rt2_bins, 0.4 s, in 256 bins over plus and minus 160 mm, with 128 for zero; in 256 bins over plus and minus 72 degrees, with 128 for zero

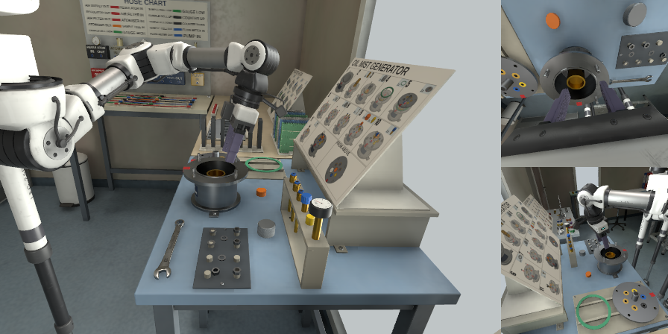R 616 46 995, -28 3 -96, -8 -100 0, 56. Camera 485 -579 1237, 26 88 -40, 96 -26 5

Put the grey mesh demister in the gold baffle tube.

0 153 66 118 126 115 121 131
